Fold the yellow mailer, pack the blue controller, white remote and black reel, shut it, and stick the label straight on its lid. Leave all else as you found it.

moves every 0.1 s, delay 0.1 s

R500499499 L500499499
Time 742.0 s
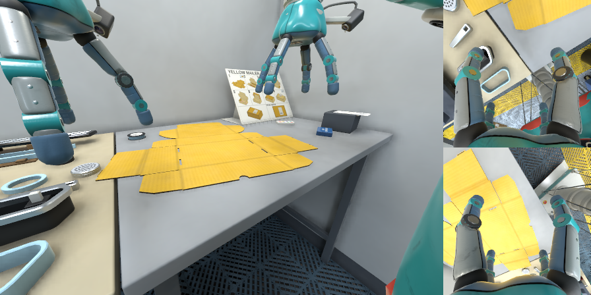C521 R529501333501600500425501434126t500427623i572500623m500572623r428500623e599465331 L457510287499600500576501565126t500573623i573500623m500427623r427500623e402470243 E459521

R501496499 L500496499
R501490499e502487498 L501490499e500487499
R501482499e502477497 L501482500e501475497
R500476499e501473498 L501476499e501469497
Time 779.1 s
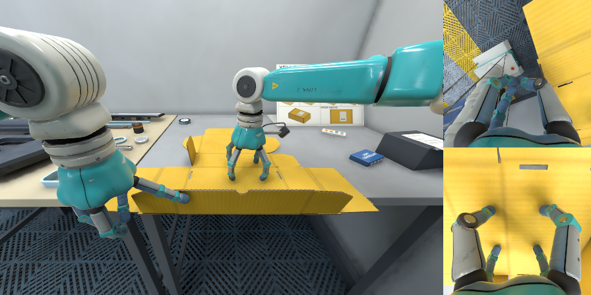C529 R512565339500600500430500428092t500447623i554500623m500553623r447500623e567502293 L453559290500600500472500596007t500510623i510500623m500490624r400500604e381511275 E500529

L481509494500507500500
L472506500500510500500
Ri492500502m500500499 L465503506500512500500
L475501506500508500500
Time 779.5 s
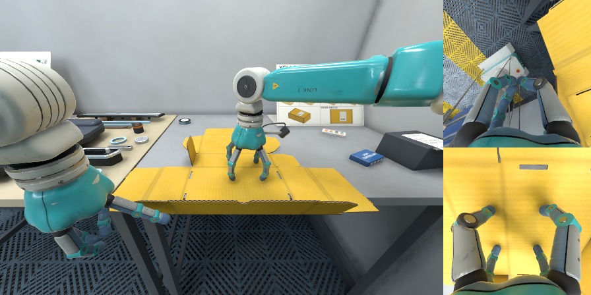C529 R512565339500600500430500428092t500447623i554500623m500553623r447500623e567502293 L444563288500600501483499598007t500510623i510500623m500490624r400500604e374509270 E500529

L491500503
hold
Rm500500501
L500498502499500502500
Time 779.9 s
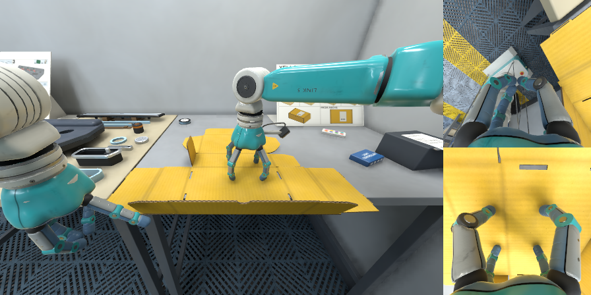C529 R512565339500600500430500428092t500447623i553500623m500553622r447500623e567502293 L438563290500600500490500599007t500510623i510500623m500490624r400500604e369506267 E500529

L500490511498498511500
Ri491500501 L501481522497497519500e530483539
L503480528498498515500e527475537
L505485529500499505500e515481521
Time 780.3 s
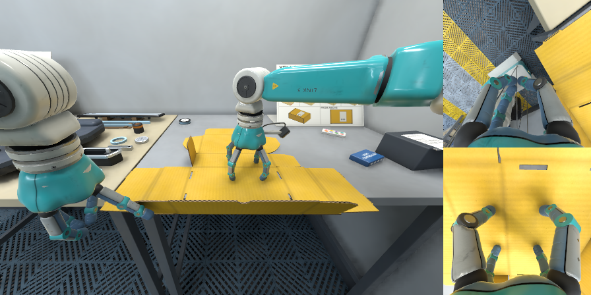C529 R512565339500600500430500428092t500447623i553500623m500553623r447500623e567502294 L438559294486599498487500599007t500510623i510500623m500490624r400500605e376503275 E500529

L510492527501499496500
Rr501500501 L517496525501500491500r499500499
L524501519501500489500r498500498
L529504512502500489500
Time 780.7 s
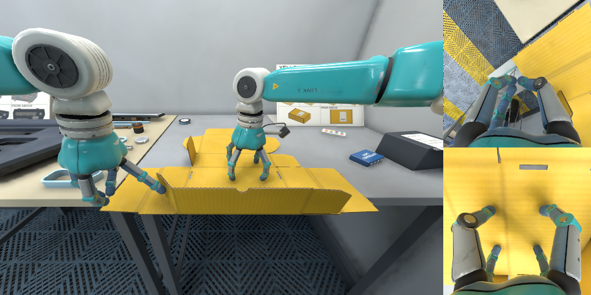C529 R512565339500600500430500428092t500447623i553500623m500553623r447500623e567502293 L443555306488599498487500599007t500510623i510500623m500490624r403500608e383499282 E500529

L532506503501501491500
L533508495501503494500
Ri490500502m500499500r501500500 L530509487501504497500
L523510482500504499500
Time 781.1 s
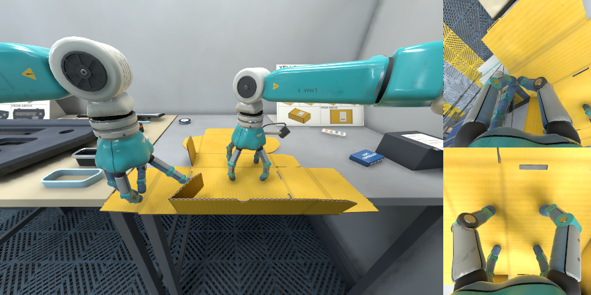C529 R512565339500600500430500428092t500447623i553500623m500553623r447500623e567502293 L455558307499600500489500599007t500510623i510500623m500490624r402500607e388503284 E500529

L513507487500503500500
L505504493r499500499
L501502496
Rr502500501 L501501497
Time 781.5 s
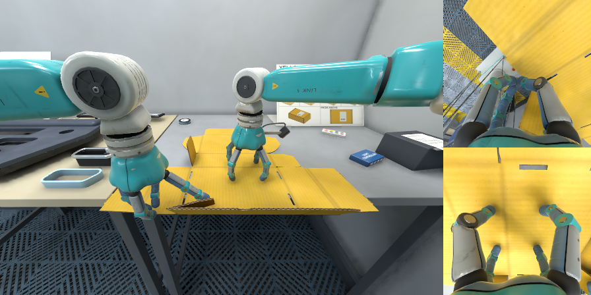C529 R512565339500600500430500428092t500447623i553500623m500553623r447500623e567502293 L462561302500600501493499600007t500510623i510500623m500490624r401500606e392506284 E500529

L501500498r499500499
L500500499
Ri489500501 L499499501
L498498504
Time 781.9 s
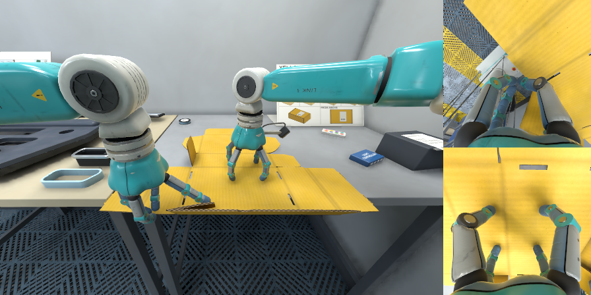C529 R512565339501600500430500428092t500447623i553500623m500553623r447500623e567502293 L462562300500600500493500600007t500510623i510500623m500490624r401500606e392507284 E500529

L495494510500499500500
Rm500499500 L491492515500498500500
L486492516500498500500
L482492514500497500500
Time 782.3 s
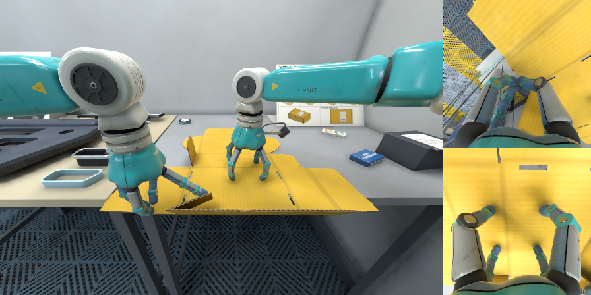C529 R512565339500600500430500428092t500447623i553500623m500553623r447500623e567502293 L459559305500600500491500600007t500510623i510500623m500490624r400500605e389504284 E500529

L480493510499497501500
Rr503500501 L479494506499498503500
L481495503500498504500
L483495502500499504500
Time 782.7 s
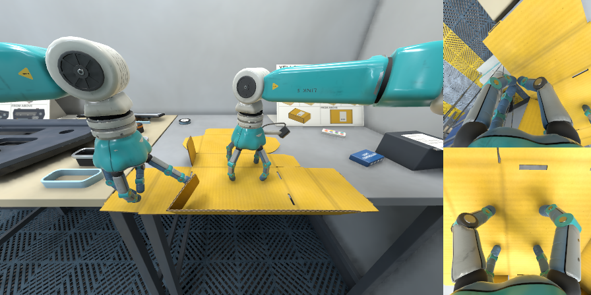C529 R512565339500600500430500428092t500447623i553500623m500553623r447500623e567502293 L452557308498600499488500599007t500510623i510500623m500490624r400500605e385502283 E500529

L484495500499499504500
L486495499499500504500
Ri488500502 L492497500499500503500
L497499501
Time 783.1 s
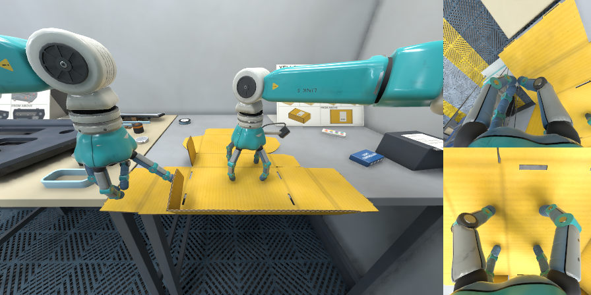C529 R512565339500600500430500428092t500447623i553500623m500553623r447500623e567502293 L445555308493600499486500599007t500510623i510500623m500490624r400500605e382499282 E500529

hold
Ri488500501
Rr504500501
R501509499t500498500i490500501m500502500r502500501 L500493501t500513500i516500500m500484500r537500521
